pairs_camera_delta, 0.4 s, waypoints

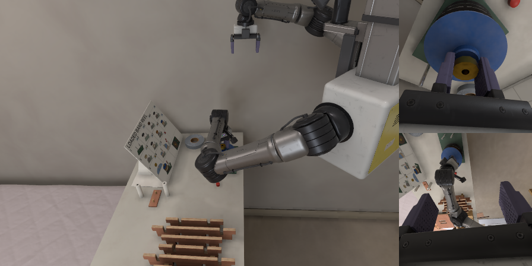R 197 -363 1160, 7 83 56, 99 0 -12, 94. L 115 65 1349, 12 80 58, -92 31 -24, 33. Base. Camera 987, -12 -80 -59

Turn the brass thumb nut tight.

R: position x=+0 y=+0 z=+0 | L: rotation rx=+6.2 ry=+42.2 rz=+30.9 grip=-13 | base forward=+0 left=+0 turn_left=+0.0
